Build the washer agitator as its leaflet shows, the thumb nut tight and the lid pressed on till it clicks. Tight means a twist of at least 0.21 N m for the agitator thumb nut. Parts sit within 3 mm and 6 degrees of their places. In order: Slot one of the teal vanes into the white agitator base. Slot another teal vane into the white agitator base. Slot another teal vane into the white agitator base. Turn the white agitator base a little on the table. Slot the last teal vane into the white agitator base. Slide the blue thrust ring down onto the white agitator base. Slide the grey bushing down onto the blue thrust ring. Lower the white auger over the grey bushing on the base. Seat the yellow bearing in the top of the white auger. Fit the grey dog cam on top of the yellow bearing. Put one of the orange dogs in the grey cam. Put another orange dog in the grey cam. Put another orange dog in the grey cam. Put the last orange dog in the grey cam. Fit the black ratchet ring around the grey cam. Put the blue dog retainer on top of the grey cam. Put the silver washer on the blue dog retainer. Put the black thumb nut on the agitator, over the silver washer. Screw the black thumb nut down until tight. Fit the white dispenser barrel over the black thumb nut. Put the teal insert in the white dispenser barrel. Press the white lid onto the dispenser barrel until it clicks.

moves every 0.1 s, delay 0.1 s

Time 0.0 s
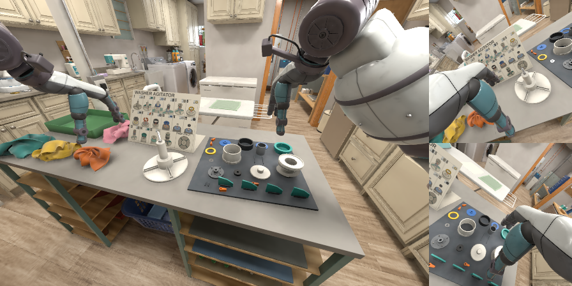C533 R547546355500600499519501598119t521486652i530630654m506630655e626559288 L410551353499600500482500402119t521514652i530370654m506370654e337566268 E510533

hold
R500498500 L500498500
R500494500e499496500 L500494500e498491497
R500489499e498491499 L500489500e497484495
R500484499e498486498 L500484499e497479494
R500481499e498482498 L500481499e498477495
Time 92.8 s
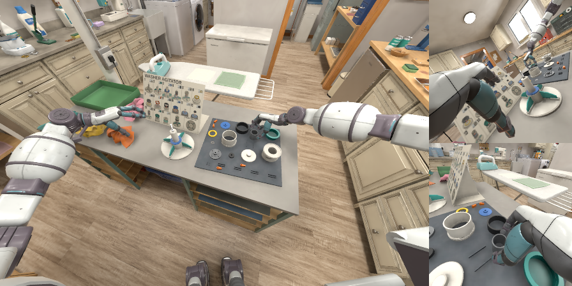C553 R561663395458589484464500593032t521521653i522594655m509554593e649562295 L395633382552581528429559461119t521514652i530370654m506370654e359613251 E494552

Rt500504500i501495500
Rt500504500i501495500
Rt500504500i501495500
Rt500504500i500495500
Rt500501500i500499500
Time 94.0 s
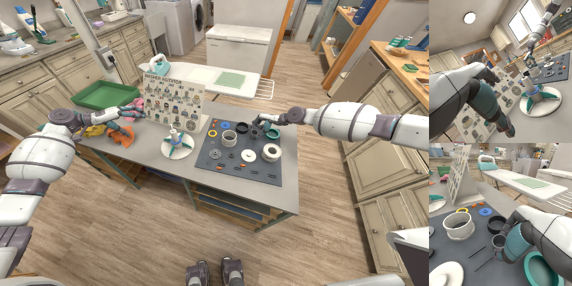C553 R561663395458589484464500593021t521529653i523586655m509554587e649562295 L395633382552581528429559461119t521514652i530370654m506370654e359613251 E494552

hold
R500497500m500500496
R499492500
R494485500m500500496
R486478499
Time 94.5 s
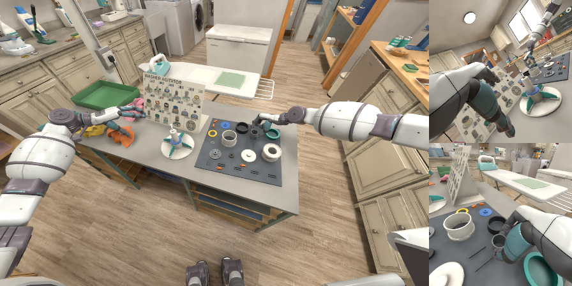C553 R560661395458589484464500593021t521529653i523586655m509554581e649561295 L395633382552581528429559461119t521514652i530370654m506370654e359613251 E494552

R472473499m500501498e496482509
R459470498e492479516
R449469497e487478521
R444472495e484482524
R441469496e481484525
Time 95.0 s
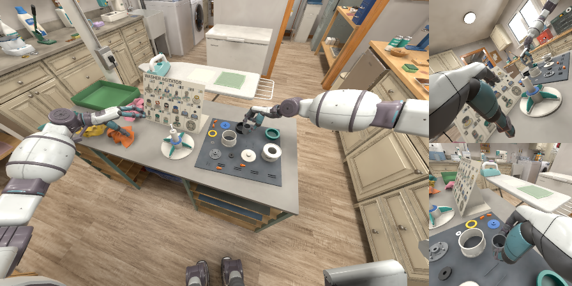C553 R541647394458589484464500593021t521529653i523586655m509555579e645551303 L395633382552581528429559461119t521514652i530370654m506370654e359613251 E494552

R441473494e480490524
R440473493e478494524
R440474491e476497524
R439477489e474499524
R439478489e472501525
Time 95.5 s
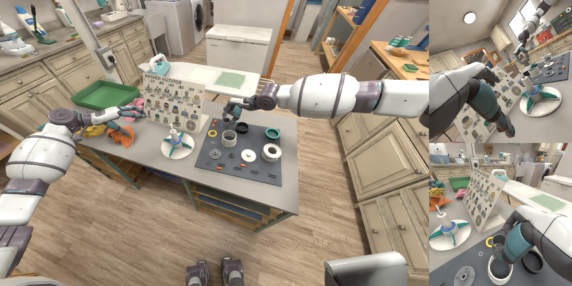C553 R510632391458589484464500593021t521529653i523586655m509555579e633548316 L395633382552581528429559461119t521514652i530370654m506370654e359613251 E494552

R439479489e469502526
R439479488e466502526
R439477490e463499526
R439478490e459498526
R438480490e456498525
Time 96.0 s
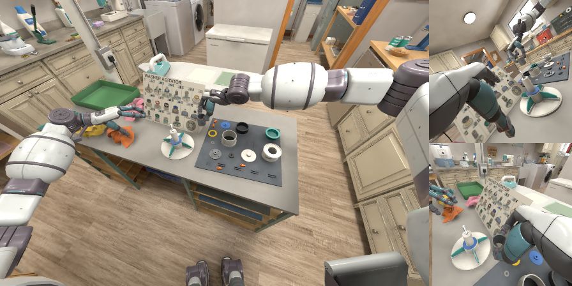C553 R477621385458589483464500593021t521529653i523586655m509555579e614548330 L395632382552581528429559461119t521514652i530370654m506370654e359613251 E494552

R439478492e454496524
R444483492e456498521
R452491493e460501517
R465499495e470504511
R478506498e481507506
